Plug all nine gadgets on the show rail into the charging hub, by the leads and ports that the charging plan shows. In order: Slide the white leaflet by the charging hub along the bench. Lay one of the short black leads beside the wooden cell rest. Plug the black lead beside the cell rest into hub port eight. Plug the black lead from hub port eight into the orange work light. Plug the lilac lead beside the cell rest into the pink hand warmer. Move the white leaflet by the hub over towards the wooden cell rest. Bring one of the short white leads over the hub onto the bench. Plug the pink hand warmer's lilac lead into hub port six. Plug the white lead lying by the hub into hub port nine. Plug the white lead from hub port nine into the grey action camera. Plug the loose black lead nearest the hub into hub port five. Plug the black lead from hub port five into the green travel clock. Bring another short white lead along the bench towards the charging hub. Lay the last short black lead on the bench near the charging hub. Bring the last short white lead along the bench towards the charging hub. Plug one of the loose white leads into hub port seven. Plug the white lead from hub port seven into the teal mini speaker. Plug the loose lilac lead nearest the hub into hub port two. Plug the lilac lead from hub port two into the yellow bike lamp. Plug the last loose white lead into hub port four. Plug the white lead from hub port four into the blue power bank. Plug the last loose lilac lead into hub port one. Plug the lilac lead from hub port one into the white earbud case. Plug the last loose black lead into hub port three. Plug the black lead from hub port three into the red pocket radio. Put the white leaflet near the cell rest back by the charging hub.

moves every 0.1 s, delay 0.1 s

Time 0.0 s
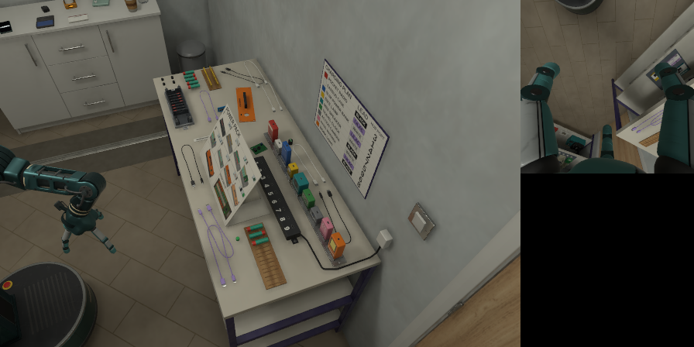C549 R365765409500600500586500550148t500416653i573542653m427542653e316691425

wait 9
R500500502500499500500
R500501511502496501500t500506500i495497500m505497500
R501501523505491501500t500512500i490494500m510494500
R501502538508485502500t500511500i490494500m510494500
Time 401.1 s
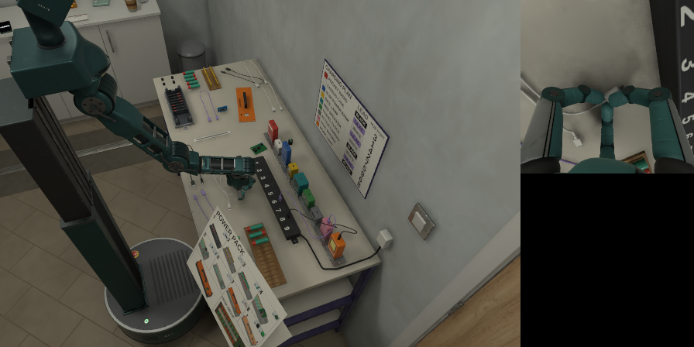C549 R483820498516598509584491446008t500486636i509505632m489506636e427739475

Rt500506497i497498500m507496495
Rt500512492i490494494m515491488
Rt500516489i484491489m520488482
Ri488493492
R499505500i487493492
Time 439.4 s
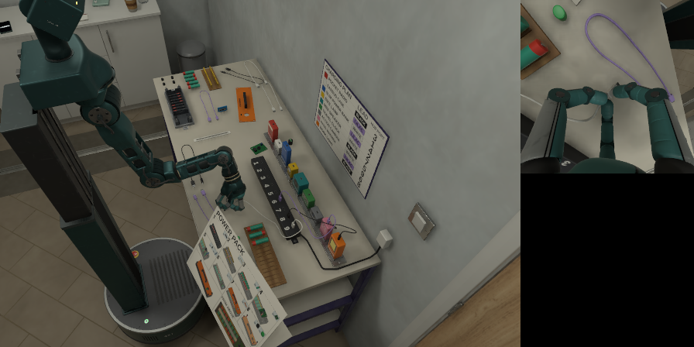C549 R471807471483598495425491566007t500491637i515509647m493504637e403758473

Ri492496501
hold
hold
hold
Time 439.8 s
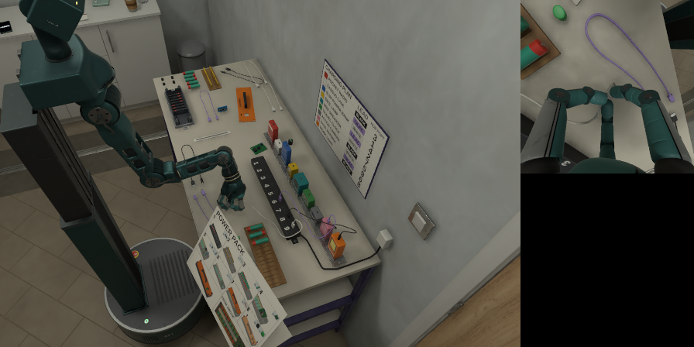C549 R471807471483598495425491566004t500491637i512507650m493504637e403758473

hold
Ri494497501
Ri492496500
hold
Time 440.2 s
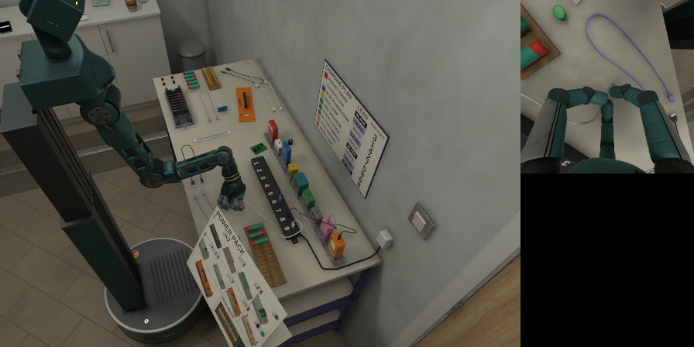C549 R471807471484598495425491566003t500491637i511506651m493504637e403758473

Ri493496500
Ri495497500
hold
hold
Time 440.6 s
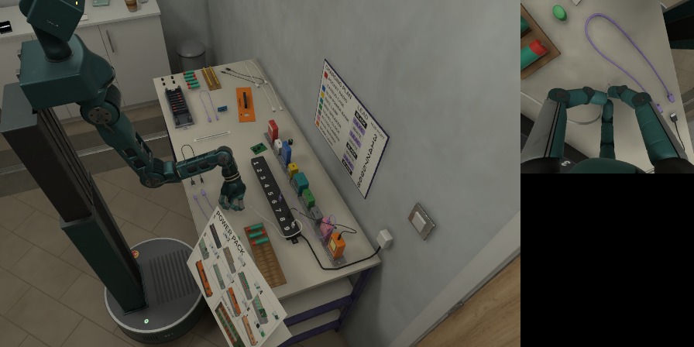C549 R471807471483598495425491566001t500491637i509505654m493504638e403758473

hold
hold
hold
R505490498
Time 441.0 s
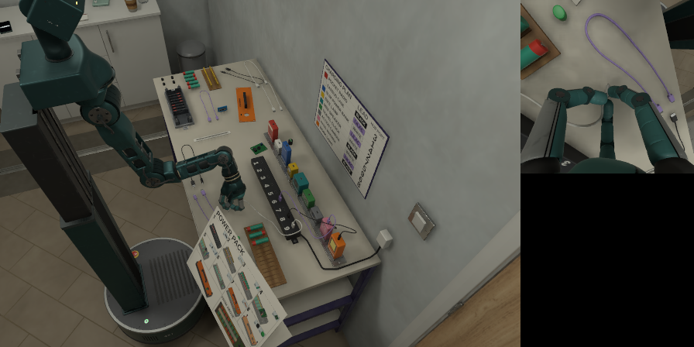C549 R471807471483598495425491566001t500491637i509505654m493504638e403758473

R511479497500501501500
R518466495500502501500
R523458493500503501500
R526453492501503501500
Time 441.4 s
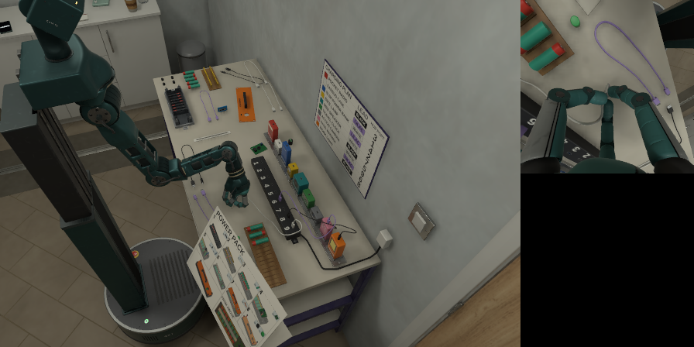C549 R476797469483598495427491567001t500491637i509505654m493504638e409757473

R527453492
R528454493502501500500
R530456493502501499500
R532457493502501499500
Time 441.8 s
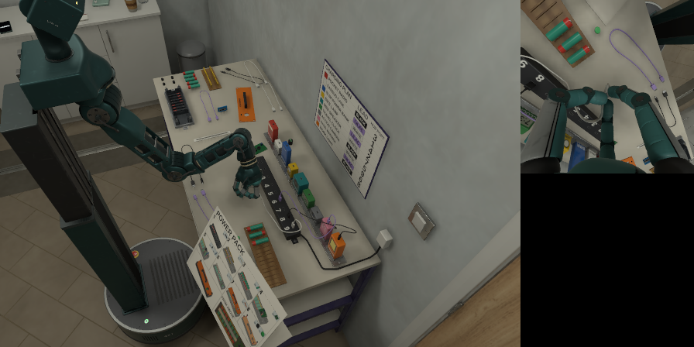C549 R488778466482598498428489569001t500491637i508505654m493504638e424750474

R534459494502501498500
R536461494502500497500
R538463494501500496500
R540464495502499495500
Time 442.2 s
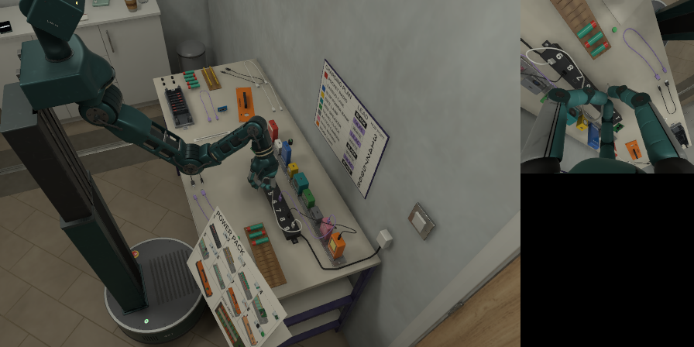C549 R502761463485599501429489569001t500491637i508505654m493504638e440739472

R542466496502499494500
R544470497502499494500
R546474498502499493500
R548477498503498491500
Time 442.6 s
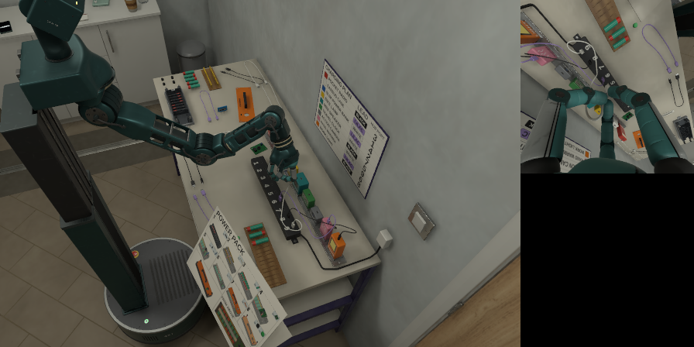C549 R520747462493600503427492568001t500491637i508505654m493504638e453724471

R549481500503498490500
R551486502503497489500
R551490504503497488500
R544495504504498488500
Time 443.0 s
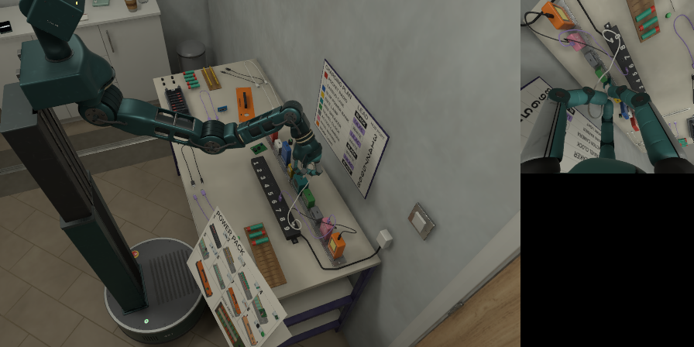C549 R541740462505600507424499565001t500491637i508505654m493504638e462708469

R536498504504498489500
R527500503503498491500
R519500503502499493500
R510501502
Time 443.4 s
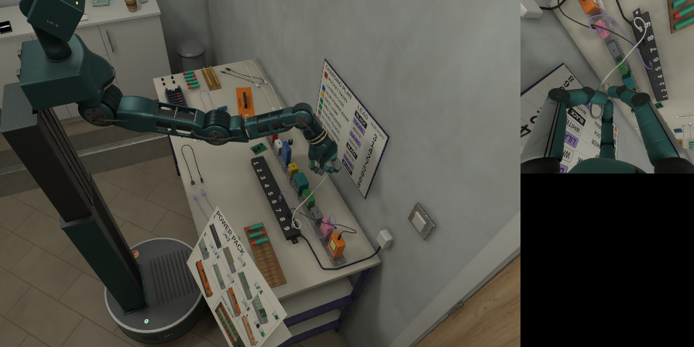C549 R555739464517598512422506563001t500491637i508505654m493504638e466697468

hold
hold
hold
hold
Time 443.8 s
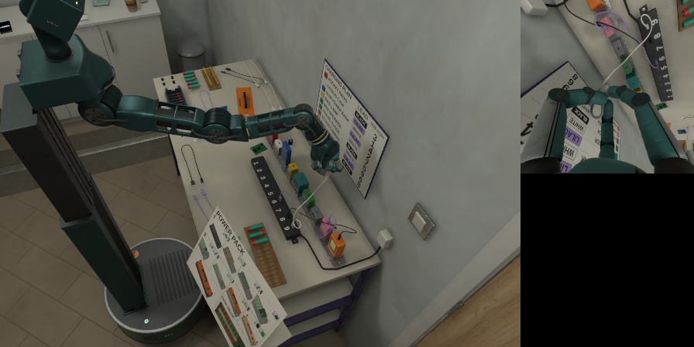C549 R557739464520597513423507563001t500491637i508505654m493504638e467695468

R500503500
R500508500e500508500
R500513500e500515500
R500518500e500520500
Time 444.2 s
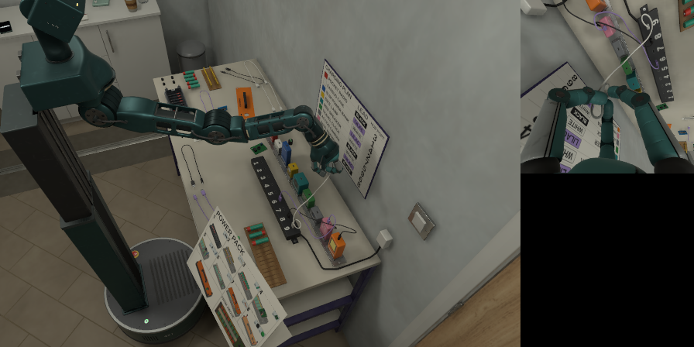C549 R557742464520597513423508563001t500491637i508505654m493504638e467696468

R500521500e500522500
R500526500e499524500
R500529500e499526500
R500527500e499525500
